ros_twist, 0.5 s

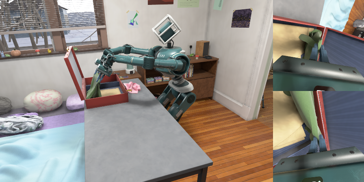R 682 -109 201, 58 -1 -81, 81 0 58, 7. L 683 103 202, 59 -1 -81, 81 -2 59, 8. Base. Camera 742 1424 666, -24 -88 -40, -96 29 -5

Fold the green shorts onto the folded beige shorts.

right_twist: {linear: {x: -0.041, y: -0.001, z: -0.005}, angular: {x: 0.00, y: 0.04, z: 0.01}}
right_gripper: {position: 0.004}
left_twist: {linear: {x: -0.041, y: 0.000, z: -0.004}, angular: {x: 0.02, y: 0.05, z: 0.02}}
left_gripper: {position: 0.006}
cmd_vel: {linear: {x: 0.000, y: 0.000}, angular: {z: 0.000}}
